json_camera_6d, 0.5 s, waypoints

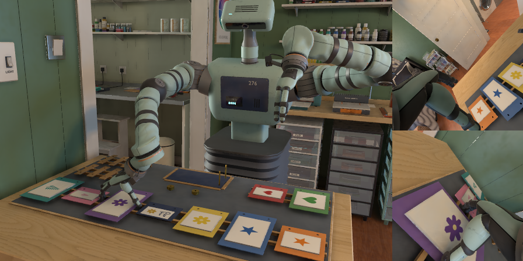R -226 217 1038, 1 95 32, -93 -11 36, 81, tips 12 -25 94, 18 103 95, 3 104 96. L 216 -42 873, -1 97 25, 39 -22 89, 81, tips 13 10 103, 18 -89 104, 3 -90 105. Base. Camera 1267, 2 -97 -24
{"right": {"position": [-0.226, 0.217, 1.038], "rotation": [-0.373, 0.301, -0.878, -0.928, -0.110, 0.357], "gripper": 0.081, "thumb": [0.012, -0.025, 0.094], "index": [0.018, 0.103, 0.095], "middle": [0.003, 0.104, 0.096]}, "left": {"position": [0.216, -0.042, 0.873], "rotation": [-0.920, -0.109, 0.378, 0.393, -0.222, 0.892], "gripper": 0.081, "thumb": [0.013, 0.010, 0.103], "index": [0.018, -0.089, 0.104], "middle": [0.003, -0.090, 0.105]}, "base": [0.000, 0.000, 0.000]}

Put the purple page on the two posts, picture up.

{"right": {"position": [-0.226, 0.224, 1.040], "rotation": [-0.373, 0.300, -0.878, -0.928, -0.110, 0.357], "gripper": 0.081, "thumb": [0.013, -0.026, 0.094], "index": [0.018, 0.104, 0.095], "middle": [0.003, 0.105, 0.096]}, "left": {"position": [0.216, -0.042, 0.873], "rotation": [-0.920, -0.109, 0.378, 0.393, -0.221, 0.893], "gripper": 0.081, "thumb": [0.013, 0.010, 0.103], "index": [0.018, -0.089, 0.104], "middle": [0.003, -0.090, 0.105]}, "base": [0.000, 0.000, 0.000]}
